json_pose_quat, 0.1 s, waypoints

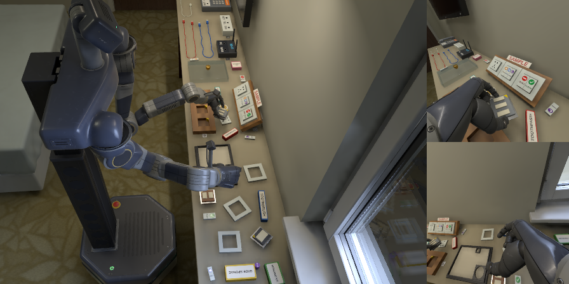R 440 -153 272, -1 71 -71, 98 -13 -14, 40, tips 15 9 124, 16 85 125, 6 44 74, -10 40 66, -22 39 60. L 491 298 101, 43 -19 -88, -42 -91 0, 30, tips 15 -16 124, 15 -78 125, 6 -45 62, -10 -42 56, -22 -42 51. Base. Camera 257 -897 1327, 11 63 -77, 99 -11 6
{"right": {"position": [0.440, -0.153, 0.272], "rotation": [0.299, -0.712, -0.589, -0.240], "gripper": 0.040, "thumb": [0.015, 0.009, 0.124], "index": [0.016, 0.085, 0.125], "middle": [0.006, 0.044, 0.074], "ring": [-0.010, 0.040, 0.066], "little": [-0.022, 0.039, 0.060]}, "left": {"position": [0.491, 0.298, 0.101], "rotation": [0.050, 0.948, -0.207, 0.238], "gripper": 0.030, "thumb": [0.015, -0.016, 0.124], "index": [0.015, -0.078, 0.125], "middle": [0.006, -0.045, 0.062], "ring": [-0.010, -0.042, 0.056], "little": [-0.022, -0.042, 0.051]}, "base": [0.000, 0.000, 0.000]}

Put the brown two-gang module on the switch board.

{"right": {"position": [0.438, -0.149, 0.246], "rotation": [0.306, -0.642, -0.673, -0.203], "gripper": 0.041, "thumb": [0.015, 0.008, 0.124], "middle": [0.006, 0.044, 0.075], "ring": [-0.010, 0.040, 0.067], "little": [-0.021, 0.039, 0.059]}, "left": {"position": [0.448, 0.344, 0.091], "rotation": [0.024, 0.968, -0.098, 0.228], "gripper": 0.015, "thumb": [0.016, -0.033, 0.121], "index": [0.017, -0.061, 0.122], "ring": [-0.009, -0.041, 0.057], "little": [-0.021, -0.041, 0.052]}}
